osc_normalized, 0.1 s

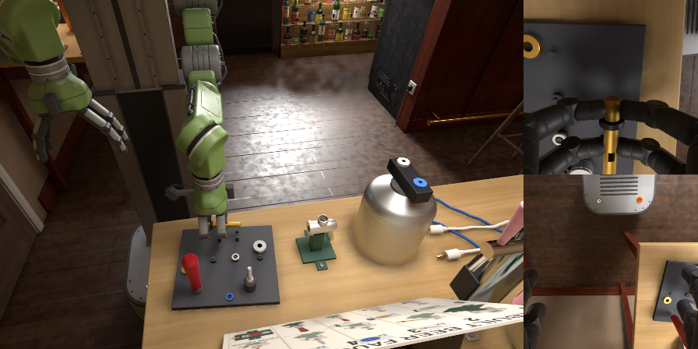R 314 -56 254, 0 0 -100, 0 100 0, 126, tips 18 -74 147, 18 74 147, -18 74 147, -18 -74 147. L 405 179 50, 1 0 -100, -99 14 -1, 7, tips 18 12 129, 18 -11 129, -18 -11 129, -18 11 129. Base. Camera 888 188 644, -73 15 -67, 20 98 0

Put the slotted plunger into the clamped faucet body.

[0.000, 0.000, 0.000, 0.000, 0.000, 0.000, -1.00, 0.000, 0.000, 0.000, 0.000, 0.000, 0.000, 0.000, 0.000, 0.000, 0.000, 0.000, 0.000, -0.001, -0.004, 0.002, 0.000, 0.000, 0.000, 1.00, 0.000, 0.000, 0.000, 0.000, 0.000, 0.000, 0.000, 0.000, 0.000, 0.000, 0.000, 0.000, 0.000, 0.000, 0.000]
